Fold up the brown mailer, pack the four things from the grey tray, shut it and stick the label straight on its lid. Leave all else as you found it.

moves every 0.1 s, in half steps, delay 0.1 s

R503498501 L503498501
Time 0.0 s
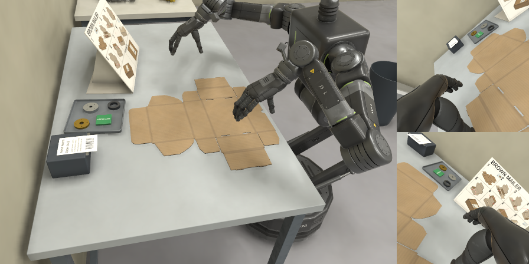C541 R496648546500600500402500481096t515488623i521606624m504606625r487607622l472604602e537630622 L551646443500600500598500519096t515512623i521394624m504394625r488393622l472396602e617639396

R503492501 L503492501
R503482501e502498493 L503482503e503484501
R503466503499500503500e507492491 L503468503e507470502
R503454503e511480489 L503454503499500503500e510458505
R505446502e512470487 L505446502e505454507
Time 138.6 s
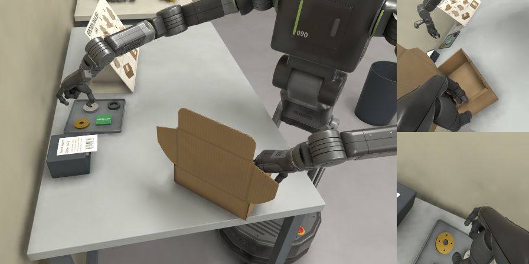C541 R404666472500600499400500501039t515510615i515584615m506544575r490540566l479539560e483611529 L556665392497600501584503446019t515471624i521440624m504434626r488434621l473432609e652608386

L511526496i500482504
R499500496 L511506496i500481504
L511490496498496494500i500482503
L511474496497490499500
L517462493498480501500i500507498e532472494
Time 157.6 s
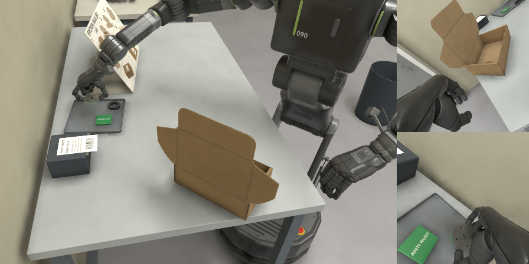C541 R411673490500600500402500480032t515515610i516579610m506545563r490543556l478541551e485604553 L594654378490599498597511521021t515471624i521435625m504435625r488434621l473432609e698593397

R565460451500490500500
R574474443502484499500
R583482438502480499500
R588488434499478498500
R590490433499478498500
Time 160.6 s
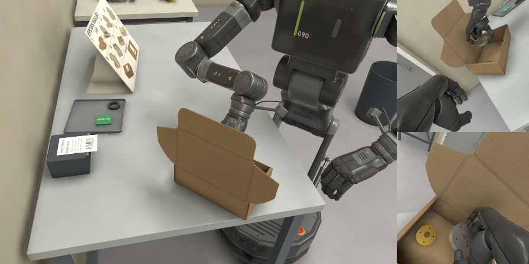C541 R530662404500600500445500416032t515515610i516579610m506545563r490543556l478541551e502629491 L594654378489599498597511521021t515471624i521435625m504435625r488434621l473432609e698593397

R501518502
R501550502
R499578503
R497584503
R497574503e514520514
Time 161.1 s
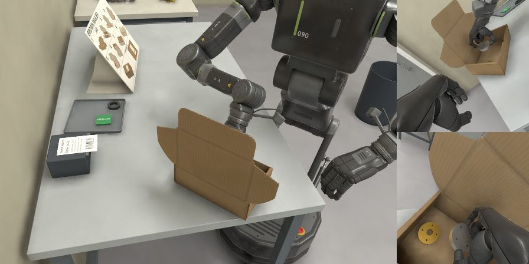C541 R530671404500600500445501416032t515515610i516579610m506545563r490543556l478541551e504632493 L594654378489599498597511521021t515471624i521435625m504435625r488434621l473432609e698593397

R499562503e510514509
R499546503
R501536502
R499520503t500504499i500497499
Rt501500500i500499500
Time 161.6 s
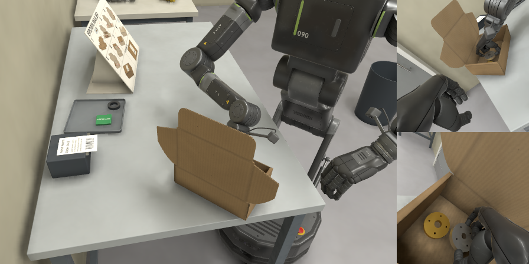C541 R530686404500600500445500416032t515515610i516579610m506545563r490543556l478541551e507636496 L594654378490599498597511521021t515471624i521435625m504435625r488434621l473432609e698593397

R499496503t500499502i500501502
R499492503t499499503i500501504
R499486503t499498504i500502504
R499476503t498498506i500502505
R499464503t500498505i500503505m500500501
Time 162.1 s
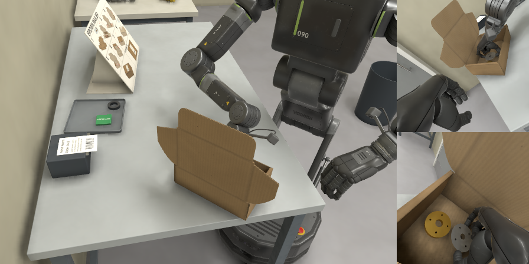C541 R530686404500600500445500416036t515512613i515581614m506545563r490543556l478541551e507636496 L594654378489599498597511521021t515471624i521435625m504435625r488434621l473432609e698593397

R499450503t501498503i500503504m500499505r500499502l501498503
R497434503t501498501m500500506r500498506l500498505
R495414504t500497500i500501500m500500506r500498504l500499504e479470485
R485416512501502502500t500499499i500500498m500500506r500498506l500500502
R470426522501506502500m500499505r500499505l500500502
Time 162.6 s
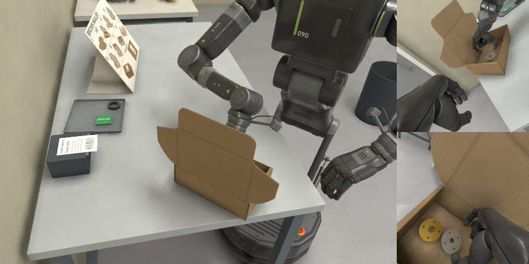C541 R530672405500600500445500416041t515509618i515585619m506544569r490541560l478539555e504632495 L594654378489599498597511521021t515471624i521435625m504435625r488434621l473432609e698593397

R448450537500510500500i500500499
R427474550499514498500
R411488563502516499500r500500501l501500502
R406494567502518499500e461478575
R405496565500518500500e463474577
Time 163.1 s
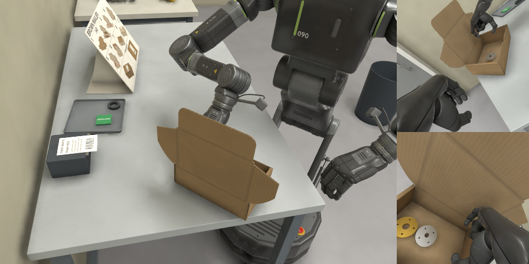C541 R516661414500600500438500422041t515509617i515585618m506543574r490540565l478539558e496628503 L594654378489599498597511521021t515471624i521435625m504435625r488434621l473432609e698593397

R407496564500518500500l500500501e468474577
R407496564500518500500e473474575
R407494564500518500500e477472573
R407496564500518500500e481470572
R407498564500520500500e484468569
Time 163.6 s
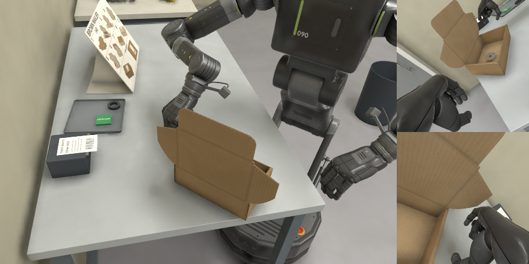C541 R492661430500600500426500432041t515509617i515585618m506543574r490540566l479539559e488621523 L594654378489599498597511521021t515471624i521435625m504435625r488434621l473432609e698593397

R409502563500520500500
R407504564500522500500
R409506563500522500500
R405506565501522502500
R408508562501522502500
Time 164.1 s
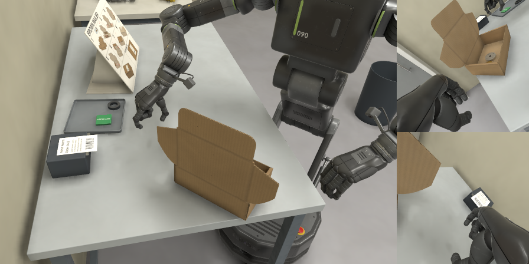C541 R469661446500600500415500447041t515509617i515585618m506543574r490540566l479539559e485613539 L594654378490599498597511521021t515471624i521435625m504435625r488434621l473432609e698593397

R406508562500524500500
R408508562500524500500
R406506562500524500500e498472527
R406506562501522502500
R406506562501522502500
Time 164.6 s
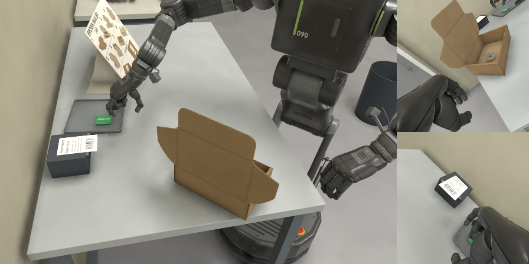C541 R445664461500600500407500464041t515509617i515585618m506543574r490540566l479539559e485607547 L594654378490599498597511521021t515471624i521435625m504435625r488434621l473432609e698593397

R409508563500522500500
R409506563500524500500
R429504549501518502500
R463502525499510503500
hold
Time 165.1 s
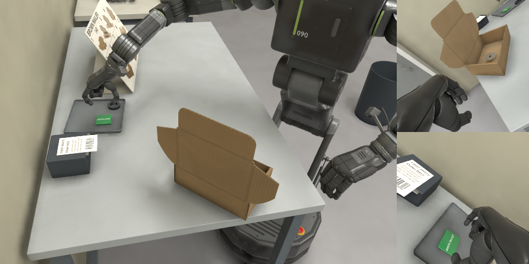C541 R423666476501600500402501483041t515509617i515585618m506543574r490540566l479539559e485605550 L594654378490599498597511521021t515471624i521435625m504435625r488434621l473432609e698593397

hold
hold
hold
R502498499
R504498499
hold
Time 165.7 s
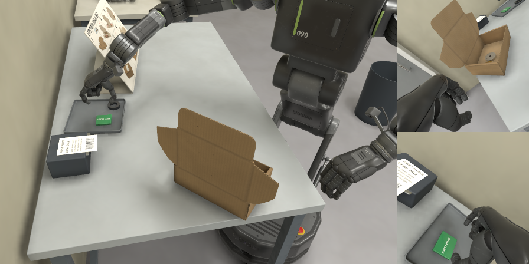C541 R422666477500600500401500484041t515509617i515585618m506543574r490540566l479539559e485605550 L594654378490599498597511521021t515471624i521435625m504435625r488434621l473432609e698593397

hold
hold
R502526499
R501554502
R503570501502498499500
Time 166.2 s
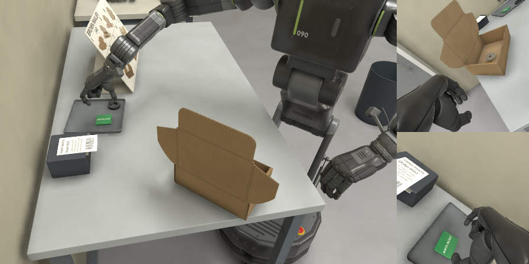C541 R422669477500600500401500484041t515509617i515585618m506543574r490540566l479539559e485605549 L594654378490599498597511521021t515471624i521435625m504435625r488434621l473432609e698593397

R501562502
R503552501
R501540502
R503532501
R503524501t500502497i500497496
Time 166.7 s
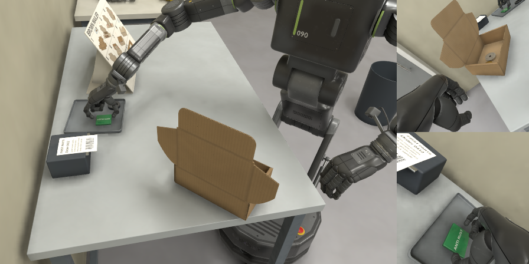C541 R422683477500600500401500483041t515509617i515585618m506543574r490540566l479539559e486612546 L594654378490599498597511521021t515471624i521435625m504435625r488434621l473432609e698593397

R501514502t500505492i500495492
R500504500i500495493
R500502500t501504493i501496494
R502502499t501504496i501496497
R502504499t501503498i501496498
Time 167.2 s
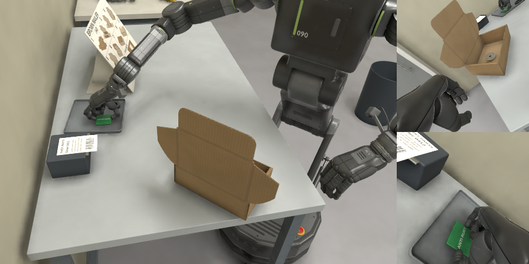C541 R422687477500600500401500483032t516515608i516579609m506543574r490540566l479539559e487614545 L594654378490599498597511521021t515471624i521435625m504435625r488434621l473432609e698593397

R502506499t500502500i500498500
Rt499504500i500496500m500500498r500500498l500500498
R500506500m500500497r500500497
Rt500504500m500500497l501500497
Rm500500497r500500497
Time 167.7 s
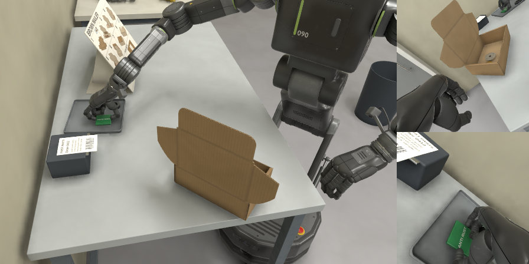C541 R422687477500600500401500483031t516515607i516579608m506543571r490540564l478539557e487614545 L594654378489599498597511521021t515471624i521435625m504435625r488434621l473432609e698593397

R501500502
R501494502m500501498r500501498l500501498
R500486500
R500476500
R502466499t500505499i501495499m500500499r499501499
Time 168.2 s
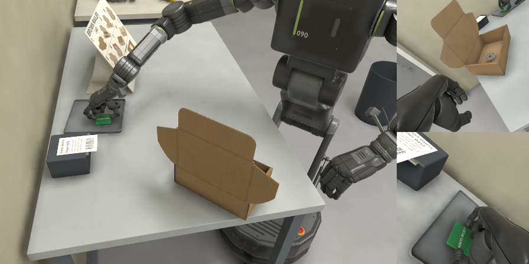C541 R422685477500600501401500483031t516515608i516579609m506544568r490541561l479540555e487614546 L594654378490599498597511521021t515471624i521435625m504435625r488434621l473432609e698593397

R502462499e493478509
R502472499t500506499i501493499m500500497r500501498l500501498
hold
Rt500508498i501492498m500500497r500501497l500501498
hold
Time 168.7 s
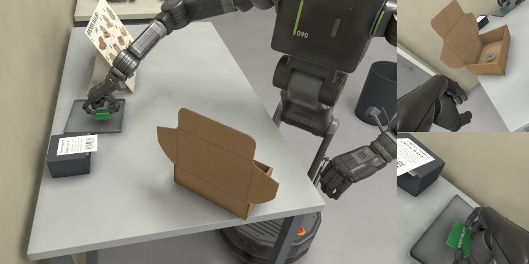C541 R422680477500600501401500483031t516515608i516578609m506544565r490542558l478541553e486610547 L594654378490599498597511521021t515471624i521435625m504435625r488434621l473432609e698593397

Rm500501498r500501498l500500499
R510484494
R526458484
R541440473
R550434468500498500500
R558446462499492498500
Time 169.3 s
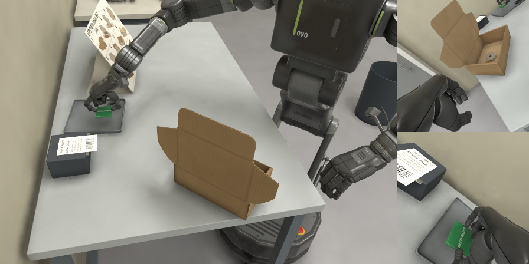C541 R426673474500600500401500483032t516516608i516579609m506545563r490543557l478541552e485608548 L594654378490599498597511521021t515471624i521435625m504435625r488434621l473432609e698593397

R570458453499484498500
R584472446502476499500
R593482440502470499500
R598486436500468500500
R598488436499468498500e498512477
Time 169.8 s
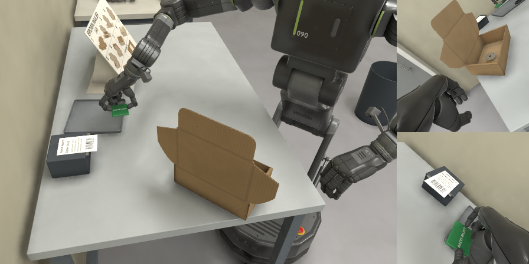C541 R445664462500600501405500468032t516516608i516579609m506545563r490543557l478541552e485608547 L594654378490599498597511521021t515471624i521435625m504435625r488434621l473432609e698593397

R598488436499466498500e497512471
R599488434499466498500
R599488434500466500500
R598490436500468500500
R596492437500470500500
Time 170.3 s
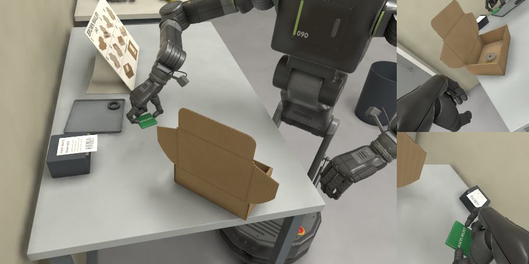C541 R469661446500600500418500443032t516516608i516579609m506545563r490543557l478541552e485612540 L594654378490599498597511521021t515471624i521435625m504435625r488434621l473432609e698593397

R598494436499474498500
R599498434499476498500e512530431
R597500434500480500500e514530426
R597502434500482500500e519530422
R598504436500482500500
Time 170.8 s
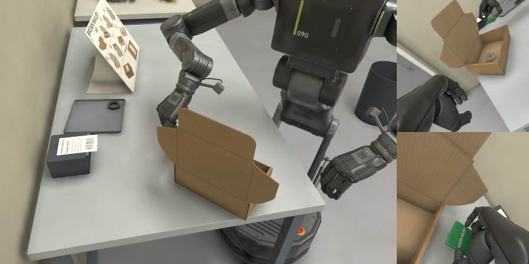C541 R493661430500600500433500426032t516516608i516579609m506545563r490543557l478541552e487620524 L594654378490599498597511521021t515471624i521435625m504435625r488434621l473432609e698593397

R596502437499482498500
R598502436499480498500
R577500451500484500500
R541500473
R510498494498498501500
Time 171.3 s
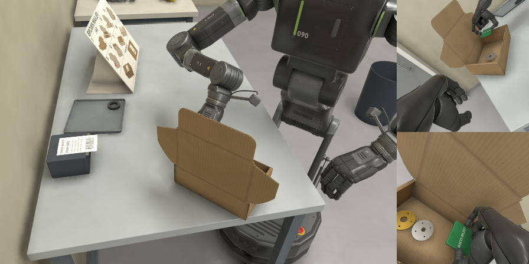C541 R517662414500600501445501416032t516516608i516579609m506545563r490543557l478541552e495627504 L594654378490599498597511521021t515471624i521435625m504435625r488434621l473432609e698593397

hold
hold
hold
hold
R499498503
R497498503
